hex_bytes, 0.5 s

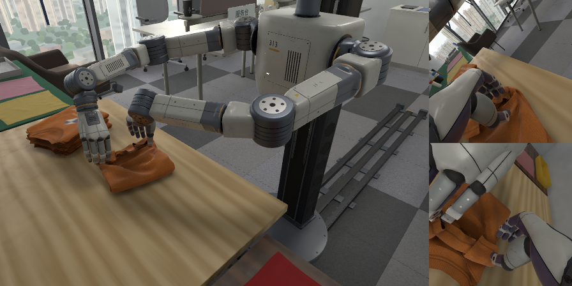R -343 525 738, -11 99 1, 54 7 -84, 34, tips 15 23 124, 21 71 125, 4 72 125, -13 72 122, -28 74 109. L -216 513 808, -6 99 13, 39 14 -91, 34, tips 15 -23 124, 21 -71 125, 4 -72 125, -13 -72 122, -28 -74 109. Base. Camera 1387, 0 55 84, 100 0 0

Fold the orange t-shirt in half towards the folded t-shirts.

81E7FF9078BB83A81FA697FC8048008008008008007F38008007CE8008007D38007F88118E88A980B825A8A80C7EC8047FF7FE8007FF7F38007FF831800806836800800800800
